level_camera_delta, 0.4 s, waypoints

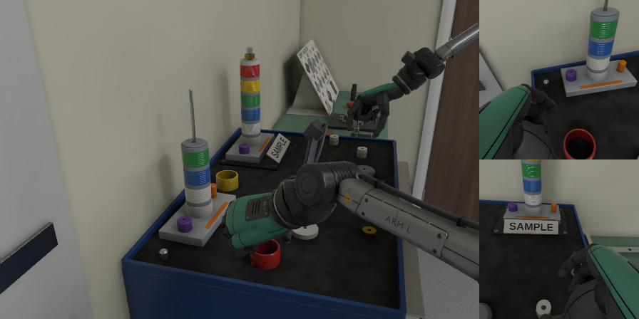R 311 391 1041, -31 87 -39, -78 0 62, 37, tips 15 11 124, 15 83 125, 6 44 74, -10 40 66, -21 39 59. L 17 395 573, 9 86 49, 98 0 -18, 49, tips 15 -3 125, 15 -90 126, 6 -44 74, -10 -40 66, -21 -39 60. Base. Camera 461, -1 41 91, 100 3 0

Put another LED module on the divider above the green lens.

R514505510500501499501t500500500i500500500m500500500r500500500l500500500 L500500500500500500499t500500500i500500500m500500500r500500500l500500500 B500500500
